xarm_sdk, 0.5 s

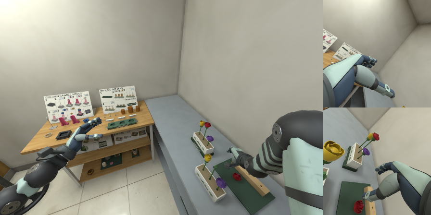R 538 -340 210, 22 -6 -97, 96 -17 23, 69, tips 13 -1 104, 20 80 105, 5 81 105, -8 34 55. L 456 304 460, 56 -82 9, -81 -57 -14, 81, tips 13 10 103, 18 -89 104, 3 -89 105, -11 -90 102. Base. Camera 143 10 770, 84 8 -53, 10 -100 0
right.set_servo_cartesian([537.9, -339.7, 210.0, 166.8, 0.9, 80.0])
right.set_gripper_position(728)
right.move_thumb(13.0, -1.1, 104.2)
right.move_index(19.6, 80.4, 105.4)
right.move_middle(5.2, 80.7, 105.5)
right.move_ring(-8.3, 33.8, 55.3)
left.set_servo_cartesian([455.9, 303.7, 460.0, -56.2, -80.5, -179.2])
left.set_gripper_position(850)
left.move_thumb(12.6, 10.3, 103.3)
left.move_index(17.8, -89.0, 104.3)
left.move_middle(3.3, -89.5, 105.3)
left.move_ring(-10.6, -90.1, 102.1)
base.move(0.0, 0.0, 0.0)

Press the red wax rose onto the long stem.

right.set_servo_cartesian([532.4, -423.0, 114.1, 179.3, 0.3, 71.7])
right.move_thumb(13.1, -1.2, 104.2)
right.move_index(19.8, 80.3, 105.3)
right.move_middle(5.2, 80.3, 105.5)
right.move_ring(-8.3, 33.7, 55.4)
left.set_servo_cartesian([455.8, 304.2, 459.8, -56.2, -80.4, -179.2])
